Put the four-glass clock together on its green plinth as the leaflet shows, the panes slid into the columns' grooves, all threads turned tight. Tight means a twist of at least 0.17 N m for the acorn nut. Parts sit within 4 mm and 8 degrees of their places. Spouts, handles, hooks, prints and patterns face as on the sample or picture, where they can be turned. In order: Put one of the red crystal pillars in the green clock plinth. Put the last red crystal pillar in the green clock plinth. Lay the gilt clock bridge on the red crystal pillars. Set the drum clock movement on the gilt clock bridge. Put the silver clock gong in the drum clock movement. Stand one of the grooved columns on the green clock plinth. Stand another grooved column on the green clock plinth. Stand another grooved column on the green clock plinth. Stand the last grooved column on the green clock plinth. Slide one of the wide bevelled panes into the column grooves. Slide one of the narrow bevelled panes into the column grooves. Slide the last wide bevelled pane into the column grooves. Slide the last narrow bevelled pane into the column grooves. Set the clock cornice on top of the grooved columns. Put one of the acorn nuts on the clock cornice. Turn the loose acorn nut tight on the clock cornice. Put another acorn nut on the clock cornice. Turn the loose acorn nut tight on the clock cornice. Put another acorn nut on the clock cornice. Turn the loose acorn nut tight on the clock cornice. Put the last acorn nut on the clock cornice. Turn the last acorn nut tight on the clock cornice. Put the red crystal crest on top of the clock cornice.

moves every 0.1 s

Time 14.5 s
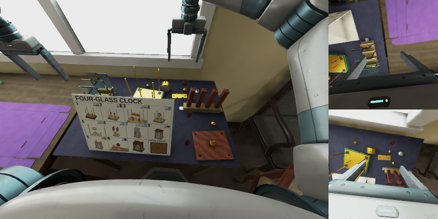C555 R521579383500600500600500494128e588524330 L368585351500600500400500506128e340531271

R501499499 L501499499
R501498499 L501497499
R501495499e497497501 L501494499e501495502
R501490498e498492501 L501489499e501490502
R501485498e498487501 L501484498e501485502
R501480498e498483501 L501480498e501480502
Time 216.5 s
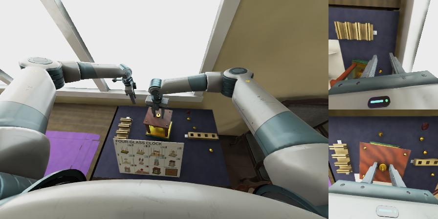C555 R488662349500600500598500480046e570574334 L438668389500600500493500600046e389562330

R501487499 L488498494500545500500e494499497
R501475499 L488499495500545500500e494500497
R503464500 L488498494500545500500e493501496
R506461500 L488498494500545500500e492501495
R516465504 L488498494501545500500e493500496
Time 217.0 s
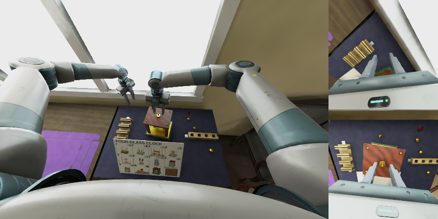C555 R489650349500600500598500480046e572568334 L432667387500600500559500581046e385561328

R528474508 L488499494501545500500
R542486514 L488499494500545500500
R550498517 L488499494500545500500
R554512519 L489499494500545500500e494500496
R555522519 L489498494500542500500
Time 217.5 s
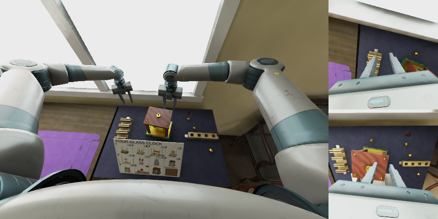C555 R508648356500600500598500480046e587564332 L426668385500600500597500524046e380562325

R554528518 L492498496500530500500
R552530517
R546530515 L499499498
R539533513
R535539512
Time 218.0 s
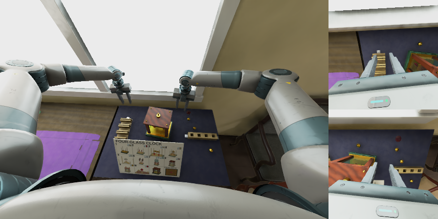C555 R529662364500600500598500480046e601570326 L425668384500600500600500505046e378561324

R534546511
R535550512
R534552511
R535552512
R534551511
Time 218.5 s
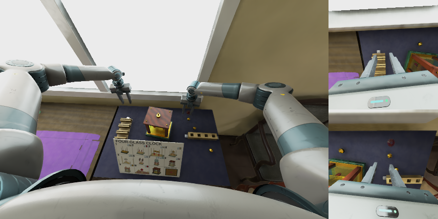C555 R544685370500600499598500480046e604582321 L425668384500600500600500505046e378561324

R531546510
R525540508
R516531505
R507522501
R502512500
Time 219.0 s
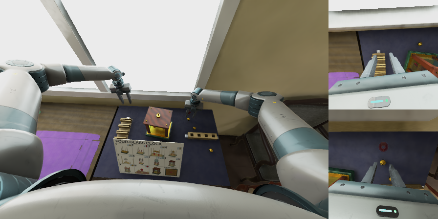C555 R552701373500600499598500480046e603591318 L425668384500600500600500505046e378561324

hold
R500500499
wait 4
R500499499
L501499498
hold
R500499499
L501498499
hold
R500499499
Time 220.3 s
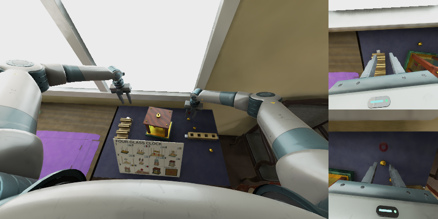C555 R552702373500600500598500480046e602592318 L425668384500600500600500505046e378561324

R500504499
R500514499
R500522499
R500524499
R500521499
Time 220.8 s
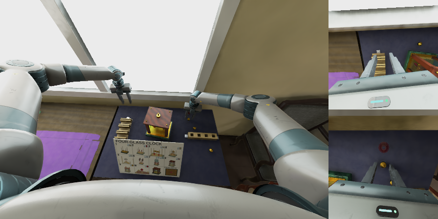C555 R552708373500600500598500480046e599596318 L425668384500600500600500505046e378561324

R500517499
R501511499
R501505498
hold
hold
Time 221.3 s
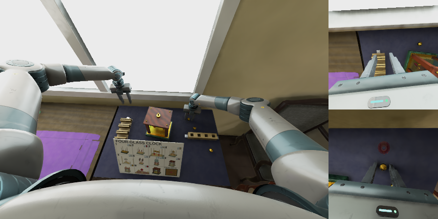C555 R552713373500600500598500480046e597599317 L425668384500600500600500505046e378561324

hold
R501499499500500500460
R501499499500500500460
R500499499500500500460
hold
hold
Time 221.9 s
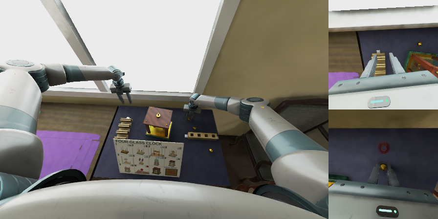C555 R552713373500600500598500480024e597599317 L425668384500600500600500505046e378561324

hold
R500492499
R499483498500499500500
R493470497500494500500
R486460495500488500500
R479449494500483500500
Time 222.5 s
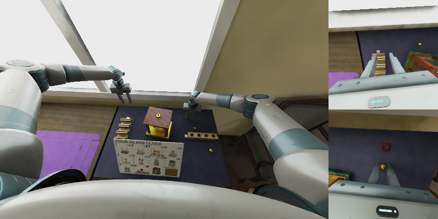C555 R549705373500600500599500487024e600594319 L425668384500600500600500505046e378561324

R475443492500481500500
R473440491499479500500
R472440491499479500500e498464514
R472440492499479500500
R472439492499479500500
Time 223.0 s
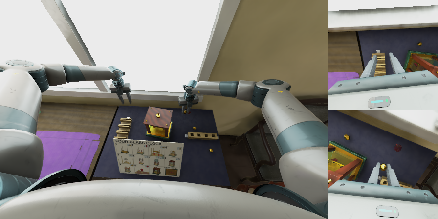C555 R537679370500600500598500518024e602578324 L425668384500600500600500505046e378561324

R473439491499479500500
R473440491500479500500
R474446492500480501500
R475453493500480501500
R474466492499480500500
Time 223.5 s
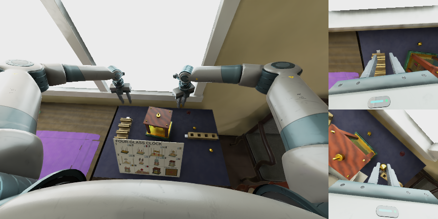C555 R525654367500600500588500548024e599563328 L425667384500600500600500505046e378561324

R473478491499479500500
R471488491500478500500
R471495491500477500500
R470500491500477500500
R472506491500478500500
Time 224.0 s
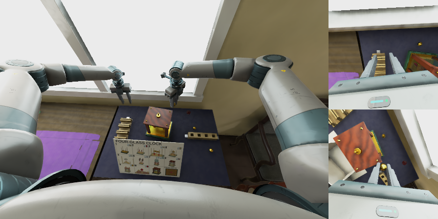C555 R512648363500600500566500575024e589561332 L425668384500600500600500505046e378561324

R475513492500480500500
R480519493501484501500
R488519496501490501500
R495516497
R500509498
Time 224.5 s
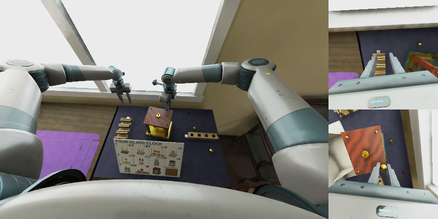C555 R504656361500600500548500588024e582565333 L425668384500600500600500505046e378561324

R501504499
R501500499500500500500
hold
hold
hold
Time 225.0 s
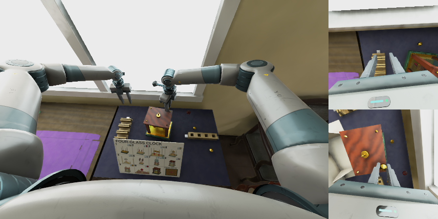C555 R504657361500600500548500588024e581566333 L425668384500600500600500505046e378561324

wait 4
R503498498
R505499497
R506499496
R507499496
R507499496
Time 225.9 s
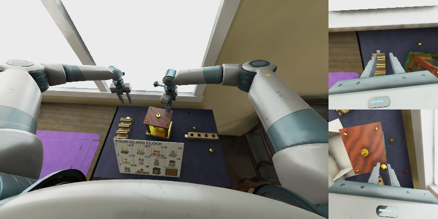C555 R506657360500600500548500588024e583566333 L425668384500600500600500505046e378561324

R506499496
R506499496
R506499496
R505500497
R503501497
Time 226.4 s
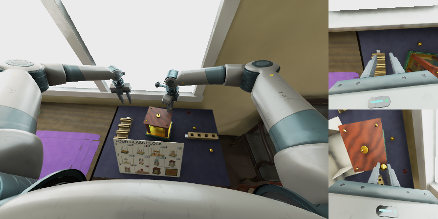C555 R508657359500600500548500588024e586566332 L425668384500600500600500505046e378561324

R501502498
R501503498
R501504499
R501504499
R501504499
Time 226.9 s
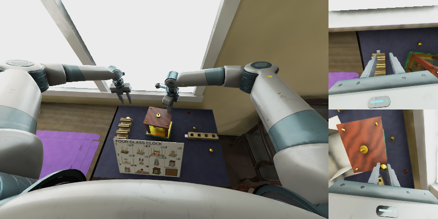C555 R508659359500600500548500588024e585567332 L425668384500600500600500505046e378561324

R501504499
hold
hold
hold
R501499499500523500500
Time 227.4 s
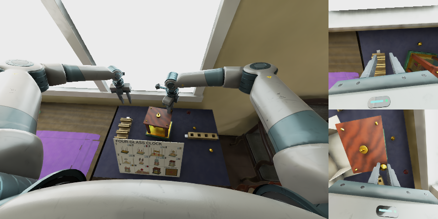C555 R508660359500600500549500587024e585568332 L425667384500600500600500505046e378561324

R501499499500545500500
R501499499500561500500
R501499499500565500500e499507499
R501499499500566500500
R501499499500566500500
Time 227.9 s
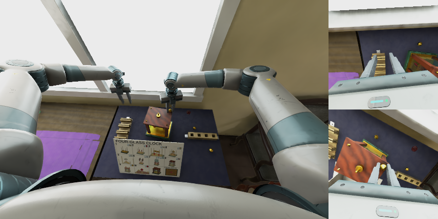C555 R508660359500600500599500513024e586570331 L425668384500600500600500505046e378561324

R501499499500567500500
R501499499500567500500
R501499499500567500500
R501499499500566500500
R501499499500566500500
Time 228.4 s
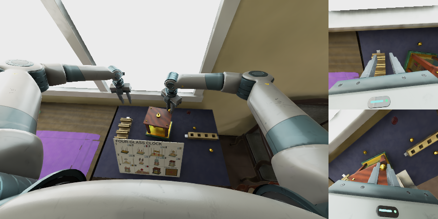C555 R508660359500600500562500421024e587575330 L425667384500600500600500505046e378561324

R501499499500566500500
R501499499500566500500
R500499499500566500500
R500499499500567500500
R500499499500567500500
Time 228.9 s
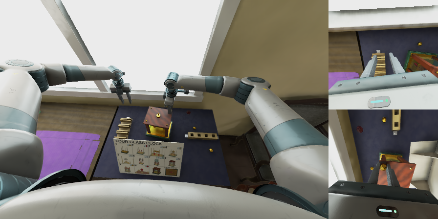C555 R508660359500600500465500406024e587581329 L425667384500600500600500505046e378561324

R501499499500566500500
R501499500500566500500
R501499500500566500500
R501499500500567500500
R501499500500567500500
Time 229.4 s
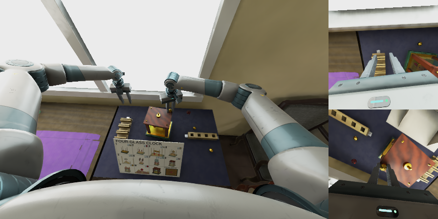C555 R508660359500600500402500482024e587587326 L425667384500600500600500505046e378561324

R501499500500566500500e497512496
R501499500500566500500
R501499500500566500500
R501499500501567500500
R501499500501567500500
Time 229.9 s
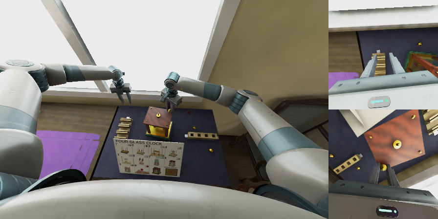C555 R508660359500600500434500575024e586594324 L425667384500600500600500505046e378561324

R501499500500567500500
R501499500500562500500
R501499500500543500500
R501499500500522500500
hold
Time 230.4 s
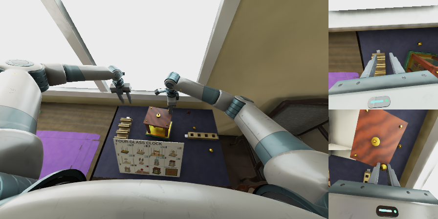C555 R508660359500600500497500600024e584601321 L425667384500600500600500505046e378561324

hold
hold
R501499499500500500500
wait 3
R501499499500477500513
R501499499500454500500
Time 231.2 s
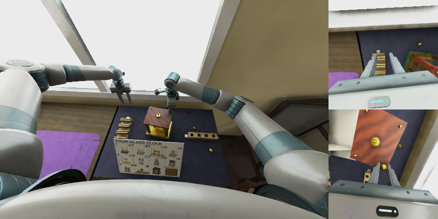C555 R508660359500600500491500600032e584600321 L425668384500600500600500505046e378561324

R501500499500439500500
R501499499500435500500
R501499499500435500500
R501499498500435500500
R501499499500435501500
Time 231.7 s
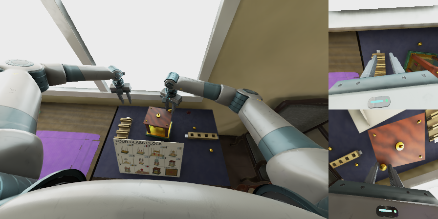C555 R508660359501600500413501549037e586592324 L425667384500600500600500505046e378561324

R501499498500435501500
R501499499500435501500
R501499498500435500500
R501499499500435500500
R501499499500435500500
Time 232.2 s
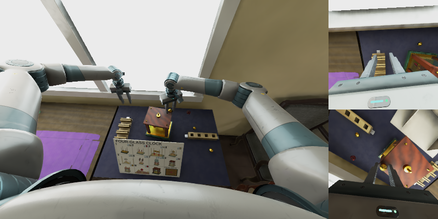C555 R508661359500600500412500452037e587585327 L425667384500600500600500505046e378561324

R500499499500435500500
R500498499500435500500
R501498498500435501500
R501499498500435500500
R501499499500435500500
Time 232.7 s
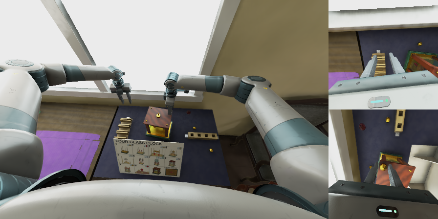C555 R508660359500600500494500400037e587579329 L425668384500600500600500505046e378561324

R501499498500435500500
R501499499500435500500
R501499499500435500500
R501499499499435500500
R501499499499435500500
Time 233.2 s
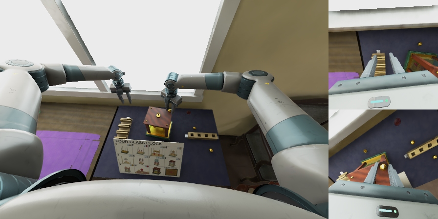C555 R508661359500600500581500442037e586574330 L425667384500600500600500505046e378561324

R501499499500435500500
R501499498500435500500
R501498499500435500500
R501499498500435500500
R501499499500435500500
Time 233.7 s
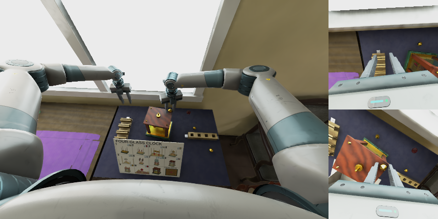C555 R508661359500600500593500538037e585570332 L425667384500600500600500505046e378561324

R501499499500439500500
R501499499500458500500
R501499499500479500500
hold
hold
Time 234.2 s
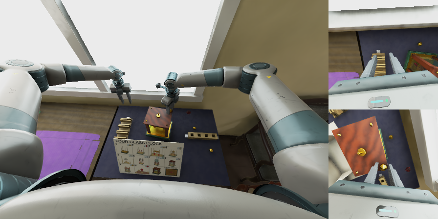C555 R508660359500600500557500582037e585568332 L425667384500600500600500505046e378561324

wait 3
R501499498
hold
R502500498
hold
hold
R501499499
hold
R501499499500512500463
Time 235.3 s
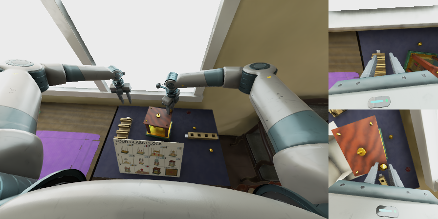C555 R508661359500600500557500582037e585568332 L425667384500600500600500505046e378561324

R501499499500533500500
R501499499500552500500
R501499499501562500500
R501499499501564500500e499507499
R501499499501565500500
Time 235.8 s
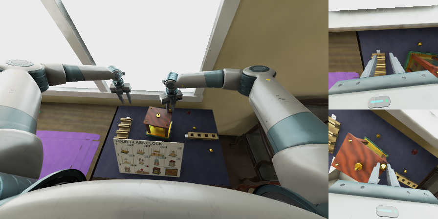C555 R508661359500600500597500523024e586571331 L425667384500600500600500505046e378561324

R501499499500565500500
R501499499500565500500
R501499499500565500500
R502499499500565500500
R502499499500565500500
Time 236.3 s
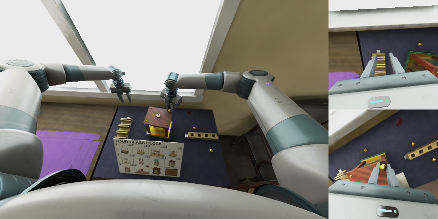C555 R508661359500600500572500430024e587575330 L425667384500600500600500505046e378561324

R502499499500565500500
R502499499500565500500
R502499499500565500500
R502499499500565500500
R502499499500566500500
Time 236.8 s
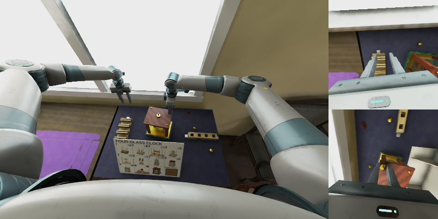C555 R508661359500600500479500402024e587580328 L425667384500600500600500505046e378561324

R502499499500566500500
R502499498500565500500
R502499498500565500500
R502499498500565500500
R502499498500565500500e497512496
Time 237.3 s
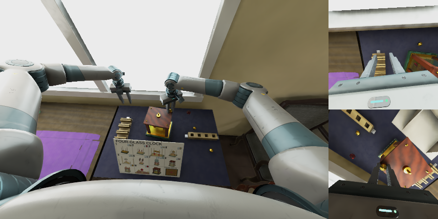C555 R508661359500600500406500466024e587587326 L425668384500600500600500505046e378561324

R502499498500565500500
R501499498500565500500
R501499498500565500500
R501499498500565500500
R501499498500565500500
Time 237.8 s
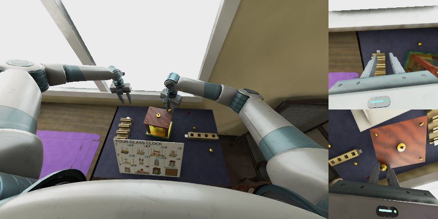C555 R508661359500600500421500561024e586594324 L425668384500600500600500505046e378561324

R501499498500565500500
R501499498500565500500
R501499498500553500500
R501499498500532500500
hold
